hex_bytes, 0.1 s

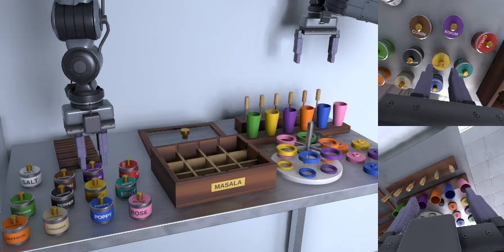R 376 262 1198, 0 100 0, 100 0 8, 94. L -201 384 762, 0 100 0, 92 0 39, 32. Base. Camera 479, 0 37 93, 100 0 0

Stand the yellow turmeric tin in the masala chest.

8008008008008008000008007FF80E800800800A8A800800800
